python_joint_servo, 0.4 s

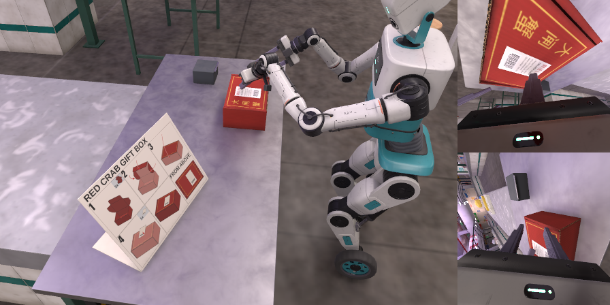R joints 30 20 -15 116 23 -82 -59, 609 -180 155, 79 21 -57, -61 17 -78, 54. L joints 67 11 -55 73 52 -70 8, 662 -34 132, 49 -43 -76, 66 75 0, 0. Torso joints 321. Base. Camera 353 1267 981, 20 -70 -69, -96 -28 0
right.servo_j([0.516, 0.353, -0.266, 2.024, 0.398, -1.431, -1.030])
right.gripper.move(0.054)
left.servo_j([1.173, 0.184, -0.955, 1.272, 0.909, -1.223, 0.137])
left.gripper.move(0.000)
torso.move(0.321)
base.move(0.000, 0.000, 0.000)

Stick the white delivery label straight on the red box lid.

right.servo_j([0.658, 0.424, -0.074, 1.787, 0.693, -1.539, -1.111])
right.gripper.move(0.070)
left.servo_j([1.122, 0.213, -0.973, 1.371, 0.874, -1.228, 0.197])
torso.move(0.322)
